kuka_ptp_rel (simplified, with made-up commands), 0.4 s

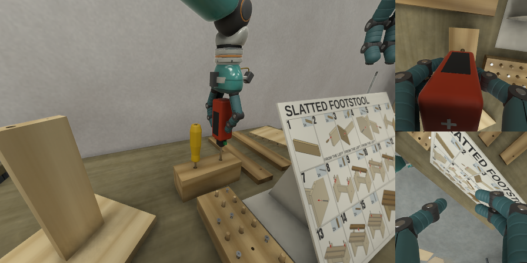R joints 79 70 -37 107 100 -115 77, 418 -274 1101, 0 -1 -100, 94 -35 0, 39, tips 0 -29 145, 12 27 147, -12 28 147. L joints 115 12 -108 48 -58 70 -101, 557 -67 944, 7 0 -100, -89 -46 -6, 34, tips 0 23 143, 12 -29 147, -12 -29 147. Torso joints 478. Base. Head 0 22. Camera 201 0 1069, 93 0 -38, 0 -100 0

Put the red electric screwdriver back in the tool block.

R: GRIP(40.0)
L: PTP_REL {A1 -2.05, A2 -1.14, A3 -0.50, A4 -0.94, A5 -0.97, A6 -1.49, A7 0.02}
L: GRIP(19.7)
